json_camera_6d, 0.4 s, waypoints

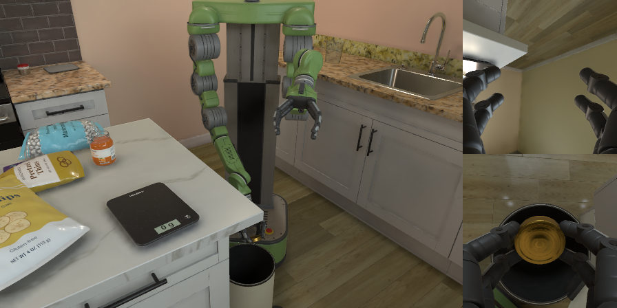R 94 349 1451, 24 97 -4, -81 18 -55, 43, tips 19 -29 146, 18 29 146, -18 29 146, -18 -29 146. L 189 -71 1025, -23 90 -38, 96 13 -26, 90, tips 19 53 147, 18 -53 147, -18 -53 147, -18 53 147. Camera 1479, 0 -88 -47
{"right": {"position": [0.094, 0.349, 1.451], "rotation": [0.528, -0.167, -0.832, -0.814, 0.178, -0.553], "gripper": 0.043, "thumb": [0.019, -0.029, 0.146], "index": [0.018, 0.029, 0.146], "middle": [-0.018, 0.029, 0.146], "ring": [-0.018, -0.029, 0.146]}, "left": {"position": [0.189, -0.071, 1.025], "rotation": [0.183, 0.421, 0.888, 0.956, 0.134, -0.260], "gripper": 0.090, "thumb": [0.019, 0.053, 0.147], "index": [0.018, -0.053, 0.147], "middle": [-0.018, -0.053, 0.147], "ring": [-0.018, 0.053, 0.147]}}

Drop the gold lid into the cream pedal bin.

{"right": {"position": [0.093, 0.384, 1.469], "rotation": [0.373, -0.122, -0.920, -0.897, 0.207, -0.391], "gripper": 0.028, "thumb": [0.018, -0.001, 0.136], "index": [0.023, -0.010, 0.129], "middle": [-0.014, -0.010, 0.129], "ring": [-0.014, 0.010, 0.129]}, "left": {"position": [0.189, -0.070, 1.025], "rotation": [0.183, 0.422, 0.888, 0.956, 0.135, -0.261], "gripper": 0.090, "thumb": [0.019, 0.054, 0.147], "index": [0.018, -0.053, 0.147], "middle": [-0.018, -0.054, 0.147], "ring": [-0.018, 0.054, 0.147]}}
